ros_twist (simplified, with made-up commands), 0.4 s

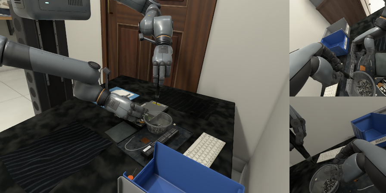R 554 5 621, 31 81 -50, 94 -35 1, 7, tips 17 30 123, 25 63 125, 6 44 75, -13 40 67. L 572 71 725, 7 0 -100, -55 83 -4, 7, tips 16 -34 123, 24 -57 124, 6 -59 124, -14 -43 56. Base. Camera 883 -468 960, -50 74 -44, 81 59 7

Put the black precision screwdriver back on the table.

right_twist: {linear: {x: -0.026, y: -0.072, z: 0.023}, angular: {x: 0.00, y: 0.00, z: 0.00}}
right_gripper: {position: 0.007}
right_thumb: {thumb_x: 0.000, thumb_y: 0.000, thumb_z: 0.000}
right_index: {index_x: 0.000, index_y: 0.000, index_z: 0.000}
right_middle: {middle_x: 0.000, middle_y: 0.000, middle_z: 0.000}
right_ring: {ring_x: 0.000, ring_y: 0.000, ring_z: 0.000}
left_twist: {linear: {x: 0.000, y: 0.000, z: 0.000}, angular: {x: 0.00, y: 0.00, z: 0.00}}
left_gripper: {position: 0.000}
left_thumb: {thumb_x: 0.000, thumb_y: 0.000, thumb_z: 0.000}
left_index: {index_x: 0.000, index_y: 0.000, index_z: 0.000}
left_middle: {middle_x: 0.000, middle_y: 0.000, middle_z: 0.000}
left_ring: {ring_x: 0.000, ring_y: 0.000, ring_z: 0.000}
cmd_vel: {linear: {x: 0.000, y: 0.000}, angular: {z: 0.000}}
